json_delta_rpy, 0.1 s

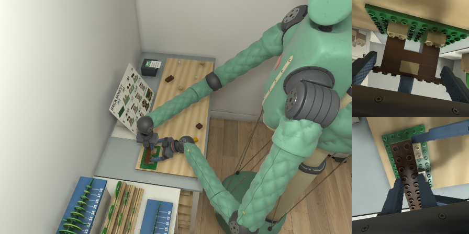R 704 136 873, 0 0 -100, -99 -11 0, 25. L 675 132 845, 86 9 -50, -10 99 0, 110. Base. Camera 358 891 2112, 16 -62 -77, -97 -23 -1

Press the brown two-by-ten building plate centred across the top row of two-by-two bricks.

{"right": {"position": {"x": 0.3, "y": 0.1, "z": 1.9}, "grip": 0.00}, "left": {"position": {"x": 4.5, "y": 0.2, "z": -3.4}}}
